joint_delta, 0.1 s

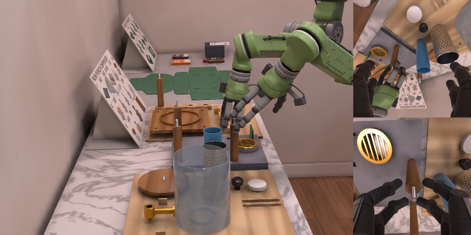R joints -37 12 73 16 28 -112 -7, 543 110 139, 21 -1 -98, 18 98 2, 35, tips 18 -24 147, 18 26 147, -18 15 144, -18 -15 144. L joints 29 -19 90 50 95 -144 -100, 513 274 242, 33 -47 -82, 82 57 0, 126, tips 18 74 146, 18 -74 147, -18 -74 147, -18 74 146. Torso joints 822. Base. Camera 914 1474 697, -14 -93 -35, -99 17 -4

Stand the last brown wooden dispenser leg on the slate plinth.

R500509531487521461517508t500495500i500503500m500513503r500487503 L500500500500500500500500t500499501i500500500m500500500r500500500 B500500500
